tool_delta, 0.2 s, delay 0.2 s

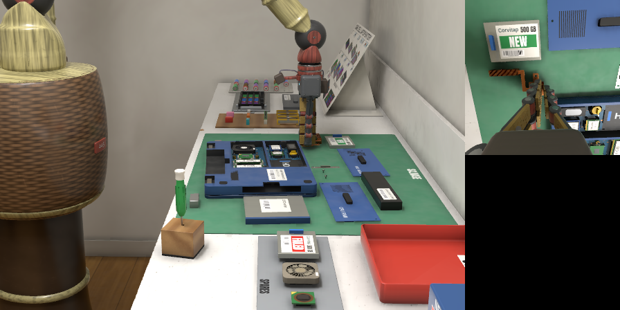R 201 481 1798, 0 100 0, 1 0 -100, 3. Base. Camera 511, 0 28 96, 100 1 0

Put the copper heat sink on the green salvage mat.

R500500500500500500515
